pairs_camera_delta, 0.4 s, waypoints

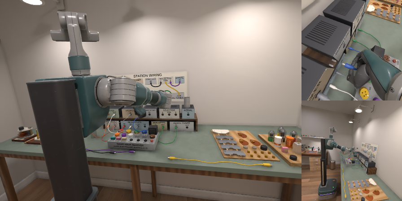R -93 136 1196, -21 75 63, 94 33 -8, 2, tips 18 34 106, 18 58 108, 6 45 63, -10 43 56, -22 42 51. Base. Camera 529, -6 -98 -21

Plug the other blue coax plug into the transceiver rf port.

position x=+22 y=+79 z=+17 rotation rx=+0.6 ry=+4.6 rz=+2.2 grip=-2 thumb thumb_x=+1 thumb_y=+14 thumb_z=-7 index index_x=+3 index_y=-14 index_z=-8 middle middle_x=+0 middle_y=+0 middle_z=+0 ring ring_x=+0 ring_y=+0 ring_z=+0 little little_x=+0 little_y=+0 little_z=+0
